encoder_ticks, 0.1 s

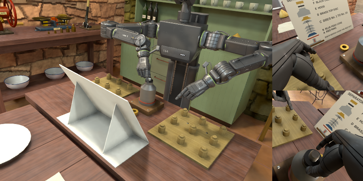R joints 91 38 -93 121 59 -59 79, 463 4 931, -11 28 -95, 94 33 -1, 30, tips 13 10 105, 13 68 106, 5 37 57, -8 35 51, -18 34 46. L joints 104 71 -115 109 117 -34 11, 497 215 920, -19 -50 -84, -94 35 0, 59, tips 13 9 104, 12 -88 104, 5 -37 62, -8 -34 55, -18 -33 50. Torso joints 648. Base. Camera 1342 441 1346, -78 -45 -45, -53 84 8
3081,2480,989,3428,2723,1375,2949,30,13,10,105,13,68,106,5,37,57,-8,35,51,-18,34,46,3234,2855,736,3283,3374,1662,2174,59,13,9,104,12,-88,104,5,-37,62,-8,-34,55,-18,-33,50,648,0,0,2048

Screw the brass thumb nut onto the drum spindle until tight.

3101,2519,1001,3425,2776,1385,2893,41,13,3,104,13,75,106,5,37,62,-8,34,55,-18,34,47,3235,2855,736,3283,3373,1662,2175,59,13,9,104,12,-88,104,5,-37,62,-8,-34,55,-17,-33,49,648,0,0,2048
